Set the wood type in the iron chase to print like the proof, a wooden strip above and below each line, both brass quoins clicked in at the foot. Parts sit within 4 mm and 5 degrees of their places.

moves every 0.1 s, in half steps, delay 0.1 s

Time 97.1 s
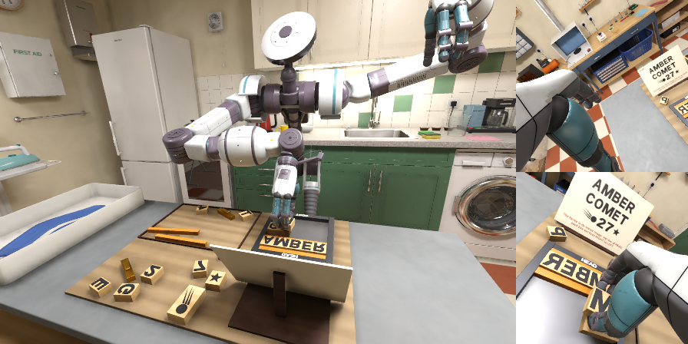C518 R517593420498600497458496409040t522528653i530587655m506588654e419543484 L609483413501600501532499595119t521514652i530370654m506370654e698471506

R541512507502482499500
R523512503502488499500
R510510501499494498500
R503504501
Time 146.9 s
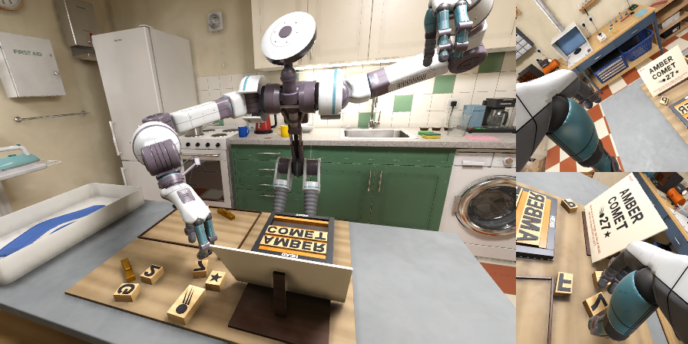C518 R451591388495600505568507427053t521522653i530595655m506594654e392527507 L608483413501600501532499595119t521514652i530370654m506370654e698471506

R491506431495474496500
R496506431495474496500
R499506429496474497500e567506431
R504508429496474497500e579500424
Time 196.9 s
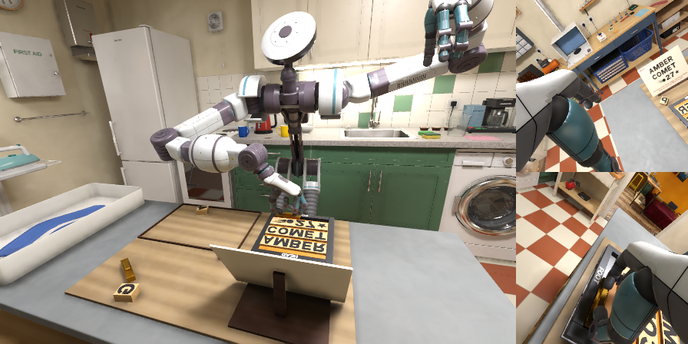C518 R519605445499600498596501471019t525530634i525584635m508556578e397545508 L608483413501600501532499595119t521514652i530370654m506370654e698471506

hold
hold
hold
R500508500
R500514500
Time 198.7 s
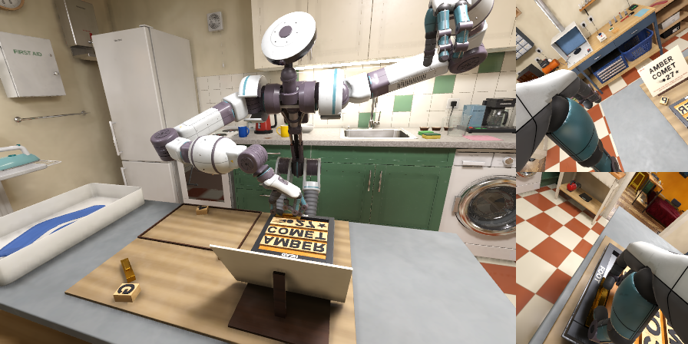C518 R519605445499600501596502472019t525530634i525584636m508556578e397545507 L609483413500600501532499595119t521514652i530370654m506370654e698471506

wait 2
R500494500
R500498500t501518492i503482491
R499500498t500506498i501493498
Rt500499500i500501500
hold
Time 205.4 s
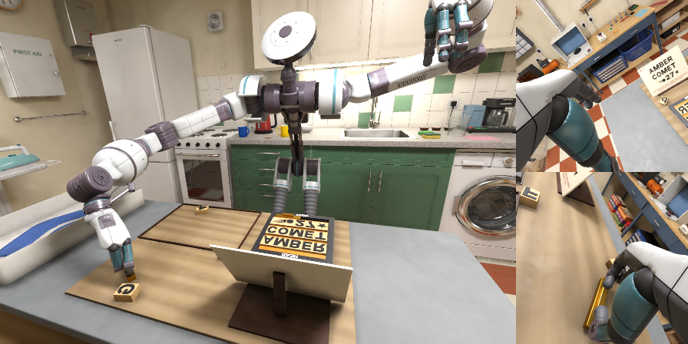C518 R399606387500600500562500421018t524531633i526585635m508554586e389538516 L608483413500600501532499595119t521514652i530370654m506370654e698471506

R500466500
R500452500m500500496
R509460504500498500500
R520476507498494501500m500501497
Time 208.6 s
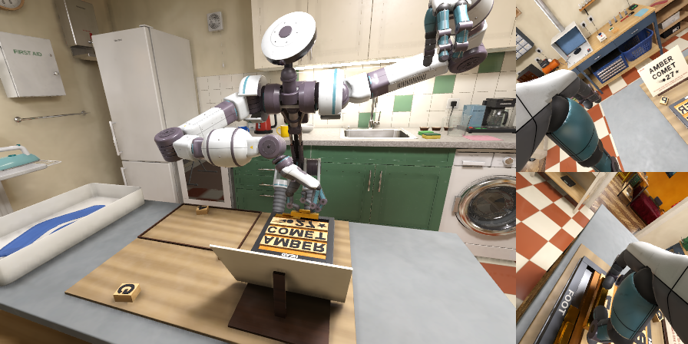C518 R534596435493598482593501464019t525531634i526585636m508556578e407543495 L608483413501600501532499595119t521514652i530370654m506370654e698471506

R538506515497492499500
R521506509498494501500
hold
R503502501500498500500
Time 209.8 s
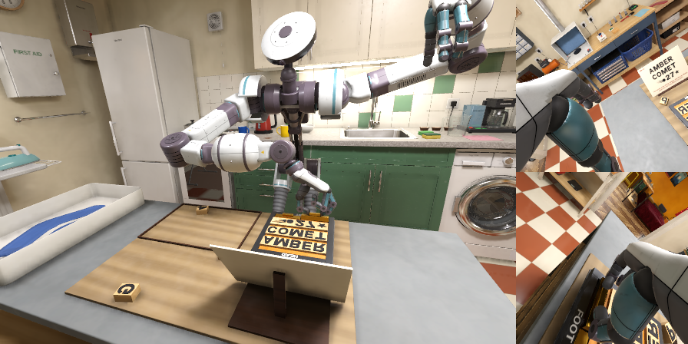C518 R542602438493598480595501468019t525531634i526585636m508556578e413548492 L608483413500600501532499595119t521514652i530370654m506370654e698471506

R501502502502500499500
R500504500506500499500e500492496
R498508497516500496500
R498512492523500492500
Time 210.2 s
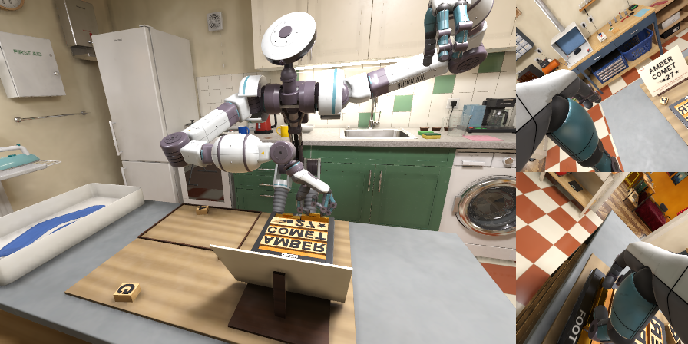C518 R542602438493598483595501469019t525531634i526585636m508556578e413548491 L608483413501600501532499595119t521514652i530370654m506370654e698471506

R497514490525500491500
R496512493521500493500
R498508497514502497500
hold
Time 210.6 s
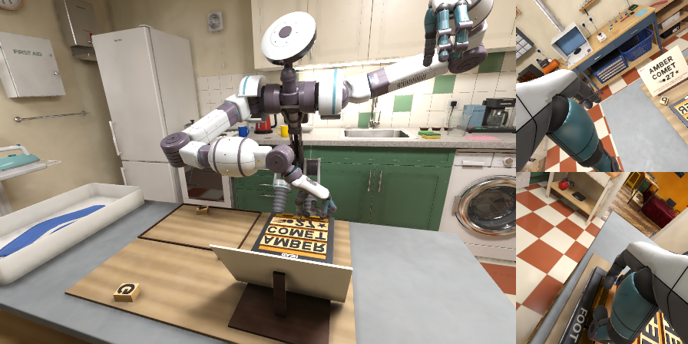C518 R541605437499600499595501469019t525531634i526585636m508556578e414548491 L608483413501600501532499595119t521514652i530370654m506370654e698471506

R499506498
hold
R499506498500500500500
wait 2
R500510500
R500516500
R500522500
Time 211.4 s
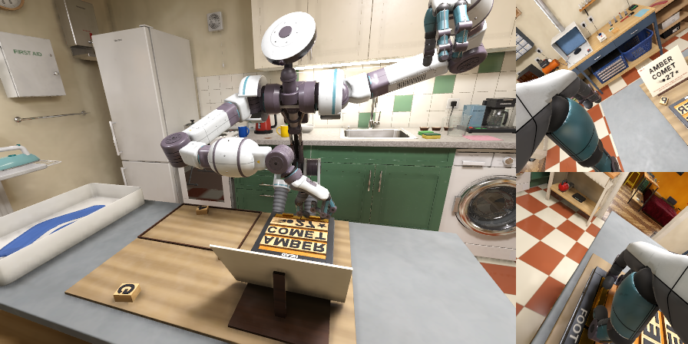C518 R541605437499600501595501468019t525531634i526585636m508556578e414548491 L608483413500600501532499595119t521514652i530370654m506370654e698471506

R500530500
R499534498
R499538498
hold
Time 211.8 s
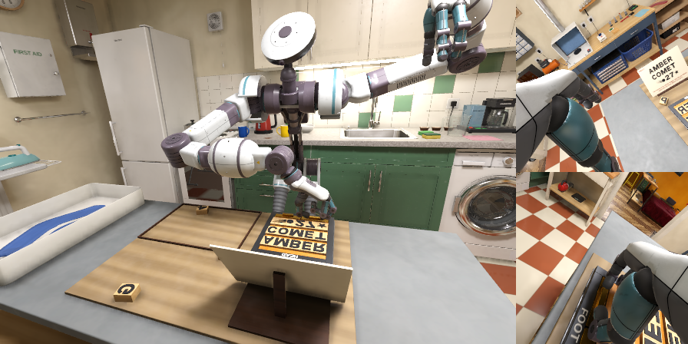C518 R541606437500600500595500468020t525531632i526585634m508556578e414549491 L608482413501600501532499595119t521514652i530370654m506370654e698471506

hold
R501526497t501523492
R500514500
R502506499
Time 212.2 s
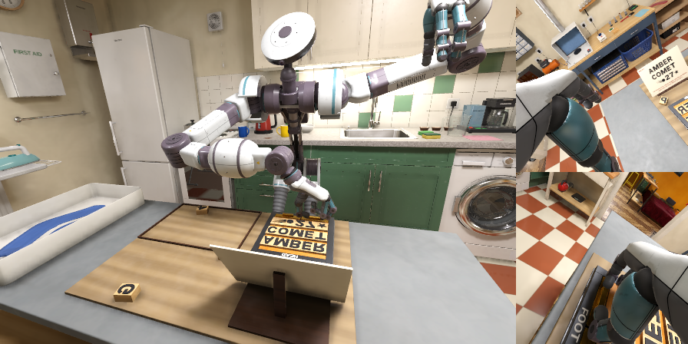C518 R541606437499600500595501468020t525530632i526585634m508556578e414549491 L608483413501600501532499595119t521514652i530370654m506370654e698471506

R501500497
R499496498
R499492498e498488497
R499492498t501524490
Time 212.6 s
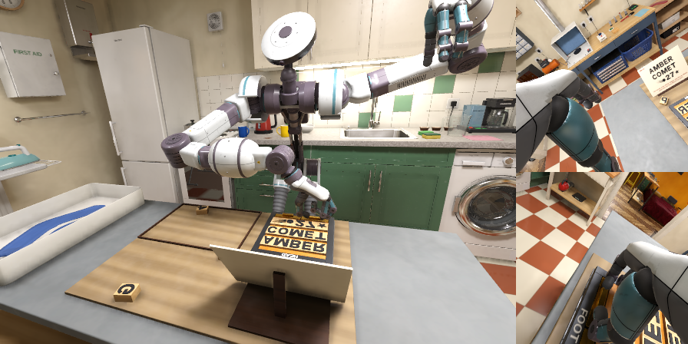C518 R541605437499600501595501468019t525530634i526584635m508556578e414549491 L608483413500600501532499595119t521514652i530370654m506370654e698471506

R501492497
hold
R499492498
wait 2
R499496498
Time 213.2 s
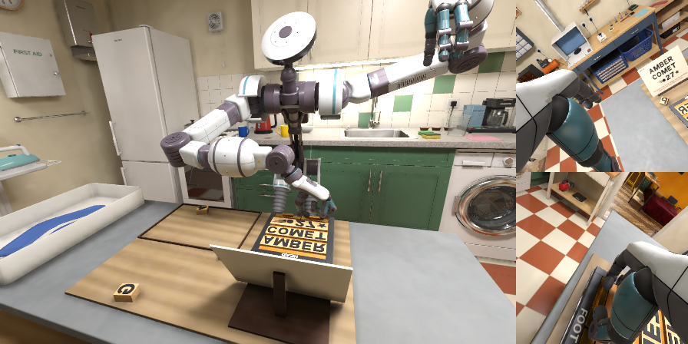C518 R541605437499600501595501468019t525531634i526584636m508556578e414548490 L609483413500600501532499595119t521514652i530370654m506370654e698471506

R499500498t501518492i502482491
Rt500506498i500494498
R499500498t500499500i501500500
Ri501501500
Rt500499500
R500502500t500498500i500501500
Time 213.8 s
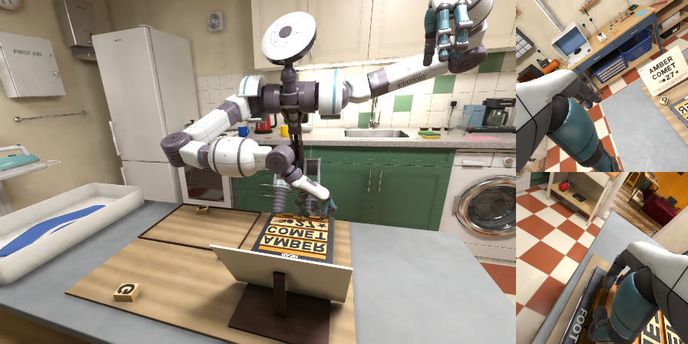C518 R541605437499600501595501468020t525530634i527585636m508556578e414548490 L608483413500600501532499595119t521514652i530370654m506370654e698471506

Rt500496500i499503500
Rt500494500i499508500m500499504
Rt499496499i498507499m500498508
Rt499499499i499503499m500498509
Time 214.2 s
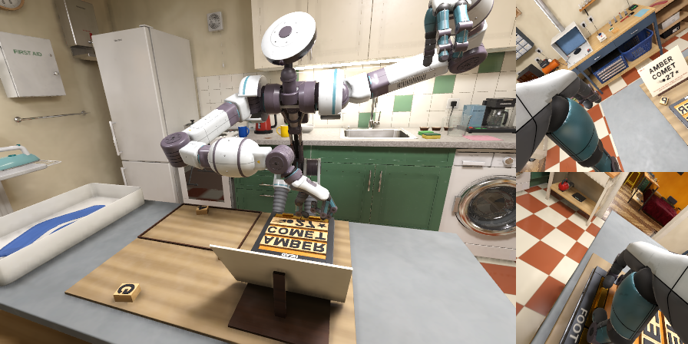C518 R541605437499600501595501468028t525525634i526591636m508555581e414548491 L608483413500600501532499595119t521514652i530370654m506370654e698471506

R500498500i499499499m500500509
R500492500
R500482500m500501504
R500468500m500500502
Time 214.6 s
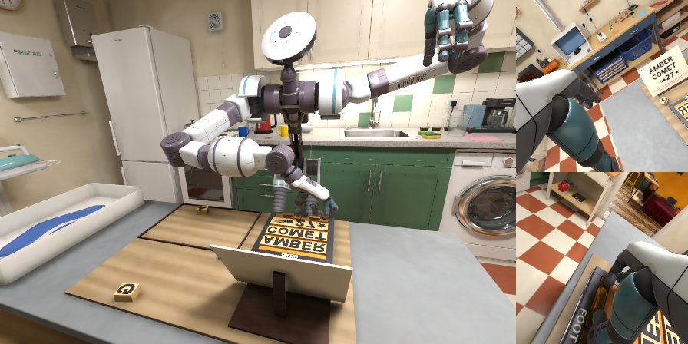C518 R541605437499600501595501468028t524525633i524592635m508554591e414548490 L608483413500600501532499595119t521514652i530370654m506370654e698471506

R498456501t500498501i500501501
R492452502t497495507i499505507
R480454505t496492513i498506511
R458458510t497491516i497509516
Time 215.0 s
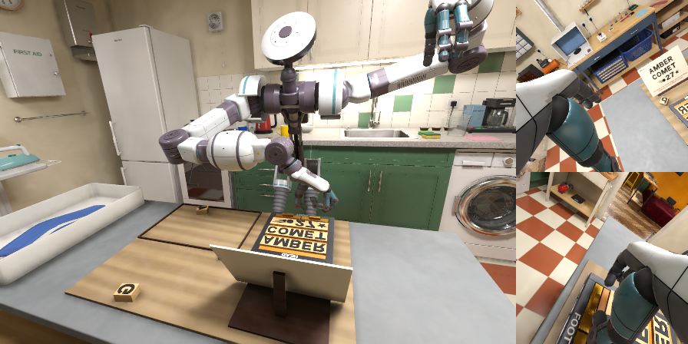C518 R541596437499600500595501468031t523523636i524594638m508554593e413544490 L608483413500600501532499595119t521514652i530370654m506370654e698471506

R435462516t500492512i498509512e447468537
R414462523t502490507i500508506e432462554
R402462525t502489502i500510501
R396464527t500489500i500511500
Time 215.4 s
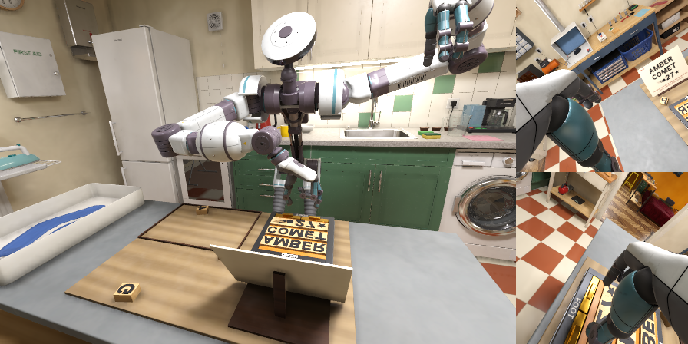C518 R526587441499600500595501468052t522509653i522608654m508554593e399536501 L608483413500600501532499595119t521514652i530370654m506370654e698471506

R396468527t500488500i500512500
R396470527t499488500i500510500e435470585
R396472527t499489499i500510499e439468587
R397474526t500491498i501508498e446470588
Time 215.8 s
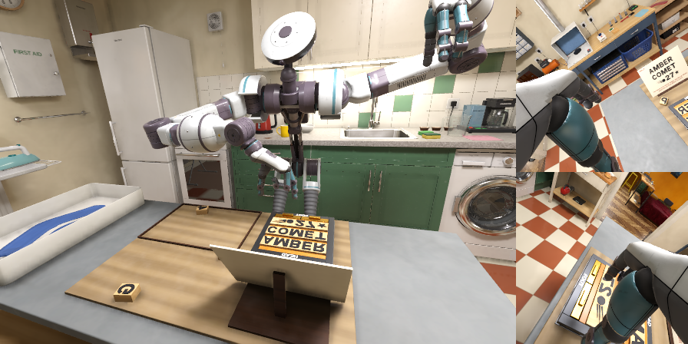C518 R504580447499600500595501468076t522493653i521623654m508554593e385530519 L608483413500600501532499595119t521514652i530370654m506370654e698471506

R402478525t500495499i500504499e452476586
R418484521500500500500e465480572
R436492517i500503499
R459502509
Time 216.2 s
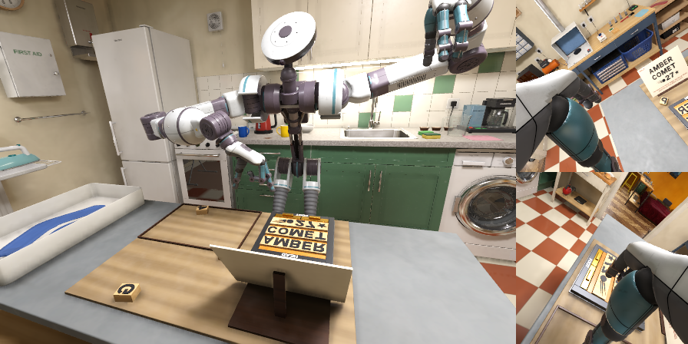C518 R487576452500600500595500468085t521486652i521628653m508554593e378527532 L608483413500600501532499595119t521514652i530370654m506370654e698471506

R477510504
R491508500
hold
R500500500
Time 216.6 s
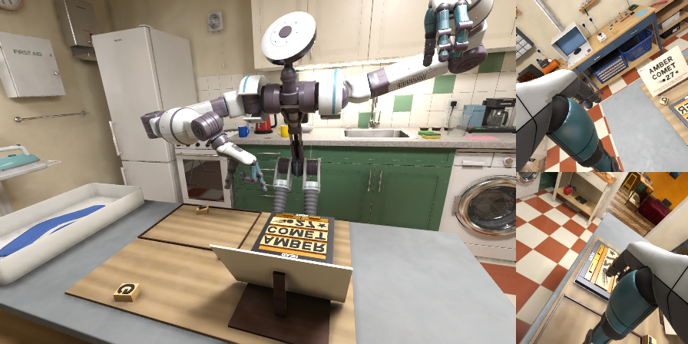C518 R481577453500600500595500468085t521486652i522629653m508554593e376526537 L608483413500600501532499595119t521514652i530370654m506370654e698471506

hold
hold
hold
hold
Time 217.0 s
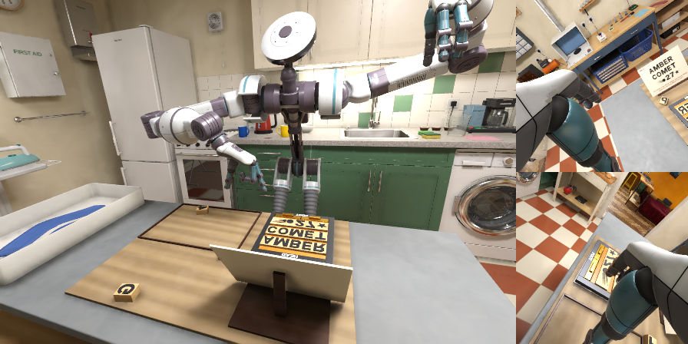C518 R481577453500600500595500468085t521486652i522629653m508554593e376526537 L608483413500600501532499595119t521514652i530370654m506370654e698471506

hold
hold
hold
hold
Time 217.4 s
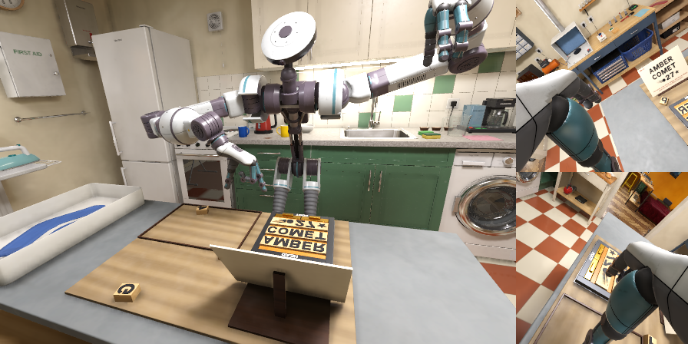C518 R481577453500600500595500468085t521486652i522629653m508554593e376526537 L608483413500600501532499595119t521514652i530370654m506370654e698471506

done
